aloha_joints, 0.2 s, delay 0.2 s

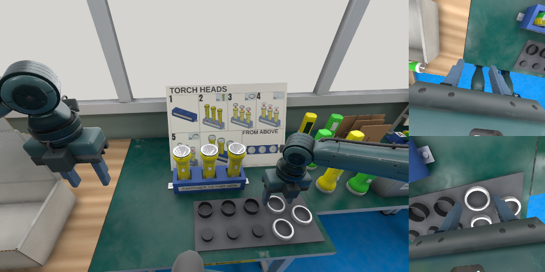R joints 72 55 -94 109 74 -76 55, 411 -244 38, 0 0 -100, 1 -100 0, 64. L joints 96 57 -89 122 96 -94 64, 379 216 221, 0 0 -100, -1 -100 0, 52. Torso joints 412. Base. Head -4 40. Camera 114 -6 550, 76 -5 -64, -7 -100 0
[1.677, 0.999, -1.549, 2.123, 1.682, -1.633, 1.120, 0.47, 1.250, 0.963, -1.635, 1.896, 1.286, -1.327, 0.967, 0.58, 0.412, 0.000, 0.000, 0.000, -0.070, 0.699]

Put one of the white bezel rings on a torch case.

[1.677, 0.999, -1.549, 2.123, 1.682, -1.633, 1.121, 0.47, 1.221, 0.952, -1.644, 1.871, 1.261, -1.297, 0.962, 0.58, 0.412, 0.000, 0.000, 0.000, -0.068, 0.699]
